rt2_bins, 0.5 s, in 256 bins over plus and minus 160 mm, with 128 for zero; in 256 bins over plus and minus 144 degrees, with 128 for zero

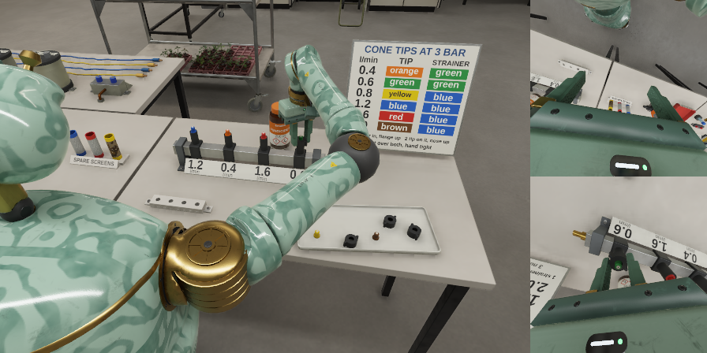R 575 -378 126, 1 0 -100, -42 91 0, 28. L 291 166 372, 1 0 -100, 0 100 0, 110. Base. Camera -195 -344 674, 75 6 -66, 5 -100 -4

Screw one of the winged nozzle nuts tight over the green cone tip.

0 127 128 128 128 128 118 213 128 128 128 128 128 128 0 128 128 128
